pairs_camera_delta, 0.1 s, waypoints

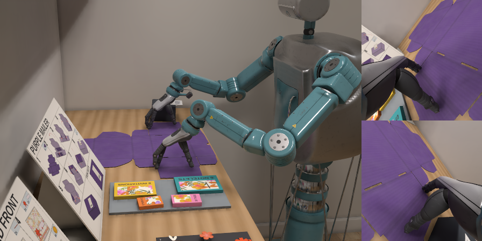R -83 16 1840, 2 92 39, -94 15 -31, 96, tips 15 -12 123, 21 107 124, 4 107 126. L -22 152 1445, 4 96 27, 100 -2 -8, 96, tips 15 12 123, 21 -107 124, 5 -107 125. Base. Camera 627, 2 -95 -32

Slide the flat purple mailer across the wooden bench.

R: position x=+34 y=+0 z=+5 rotation rx=-0.4 ry=+0.1 rz=-0.5 thumb thumb_x=+0 thumb_y=+0 thumb_z=+0 index index_x=+0 index_y=-1 index_z=+0 middle middle_x=+0 middle_y=-2 middle_z=+1 | L: position x=+33 y=+1 z=+5 rotation rx=+0.0 ry=+0.2 rz=-0.6 thumb thumb_x=+0 thumb_y=+0 thumb_z=+0 index index_x=+0 index_y=+1 index_z=+0 middle middle_x=+0 middle_y=+2 middle_z=+1 | base forward=+0 left=+0 turn_left=+0.0
